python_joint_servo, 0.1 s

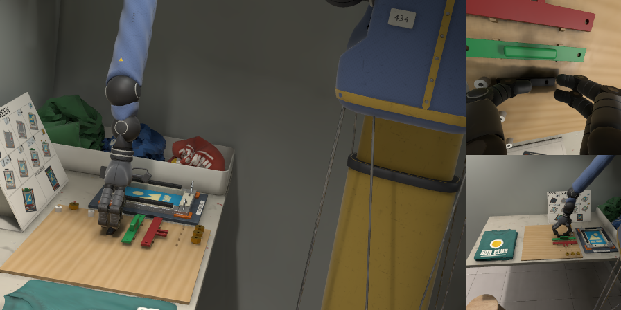R joints 36 88 -88 107 -26 -13 80, 421 -655 26, 20 7 -98, 93 31 21, 39, tips 0 -31 158, 15 31 160, -15 30 160. Torso joints 945. Camera 2032 233 803, -90 -33 -28, -38 91 15
arm.servo_j([0.620, 1.543, -1.542, 1.870, -0.461, -0.230, 1.398])
arm.gripper.move(0.039)
arm.move_thumb(0.000, -0.031, 0.158)
arm.move_index(0.015, 0.031, 0.160)
arm.move_middle(-0.015, 0.030, 0.160)
torso.move(0.945)

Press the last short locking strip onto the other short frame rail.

arm.servo_j([0.622, 1.541, -1.538, 1.853, -0.463, -0.215, 1.392])
arm.move_thumb(0.000, -0.032, 0.159)
arm.move_index(0.015, 0.030, 0.160)
